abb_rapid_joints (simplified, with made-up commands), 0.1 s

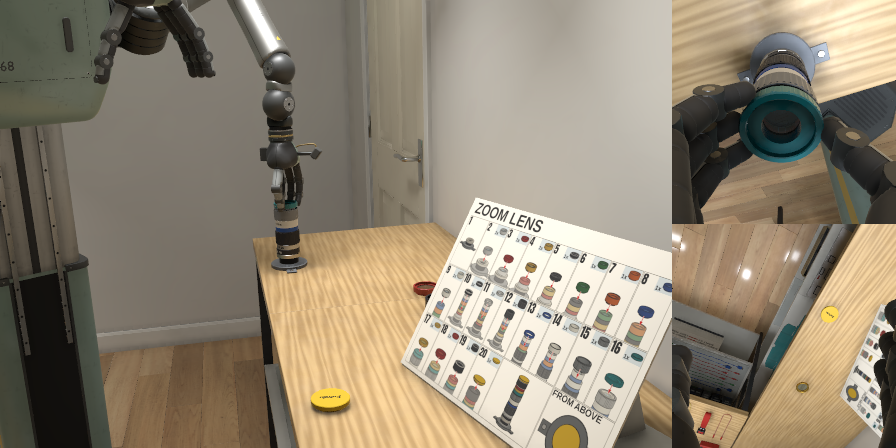R joints 135 -2 -116 82 -71 48 81, 515 45 1348, 0 0 -100, 0 100 0, 126, tips 0 -75 145, 23 74 147, 0 74 147, -23 74 147. L joints 47 127 -106 127 -33 -7 -151, 87 550 1013, 0 0 -100, 59 -80 0, 51, tips 0 33 145, 23 -27 146, 0 -35 147, -23 -29 146. Torso joints 924. Base. Camera 1449 -395 1363, -76 61 -24, 64 77 -5
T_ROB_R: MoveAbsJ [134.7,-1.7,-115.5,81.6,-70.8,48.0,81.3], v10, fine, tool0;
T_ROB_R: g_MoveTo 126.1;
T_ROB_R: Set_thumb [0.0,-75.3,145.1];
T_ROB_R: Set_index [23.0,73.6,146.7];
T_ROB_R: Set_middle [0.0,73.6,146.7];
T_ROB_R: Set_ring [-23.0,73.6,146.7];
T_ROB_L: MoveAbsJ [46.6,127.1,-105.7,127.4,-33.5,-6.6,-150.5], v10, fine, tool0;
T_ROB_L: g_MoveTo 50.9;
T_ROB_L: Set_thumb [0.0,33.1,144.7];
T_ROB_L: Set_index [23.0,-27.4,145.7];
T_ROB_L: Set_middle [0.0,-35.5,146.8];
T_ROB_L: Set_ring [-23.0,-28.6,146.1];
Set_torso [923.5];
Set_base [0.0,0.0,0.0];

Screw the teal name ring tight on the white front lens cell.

T_ROB_R: MoveAbsJ [134.7,-1.7,-115.6,81.6,-70.8,48.0,81.3], v10, fine, tool0;
T_ROB_L: MoveAbsJ [46.6,127.1,-105.7,127.4,-33.6,-6.5,-149.6], v10, fine, tool0;
T_ROB_L: g_MoveTo 52.0;
T_ROB_L: Set_thumb [0.0,33.6,144.5];
T_ROB_L: Set_index [23.0,-28.4,145.7];
T_ROB_L: Set_middle [0.0,-36.4,146.7];
T_ROB_L: Set_ring [-23.0,-29.4,146.0];
Set_base [0.1,0.0,0.0];
